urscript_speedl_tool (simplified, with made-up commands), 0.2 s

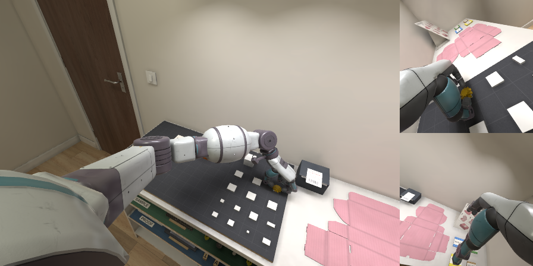R 695 189 64, 0 100 0, 63 0 77, 119, tips 21 -14 152, 30 130 154, 6 130 155. L 349 697 509, 0 100 0, -87 0 50, 18, tips 24 -31 134, 25 -84 135, 9 -54 81. Base. Head 39 37. Camera 723, 0 60 80, 100 0 0

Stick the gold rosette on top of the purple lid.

right: speedl(in_tool([0.000, 0.000, 0.000, 0.00, 0.00, 0.00]), a=5)
right: rq_move(0)
right: set_thumb([0.000, 0.000, 0.000])
right: set_index([0.000, 0.000, 0.000])
right: set_middle([0.000, 0.000, 0.000])
left: speedl(in_tool([-0.001, 0.017, -0.060, 0.00, 0.00, 0.00]), a=5)
left: rq_move(248)
left: set_thumb([0.000, 0.000, 0.000])
left: set_index([0.000, 0.000, 0.000])
left: set_middle([0.000, -0.005, -0.007])
set_base([0.000, 0.000, 0.00])
set_head([0.00, 0.00])
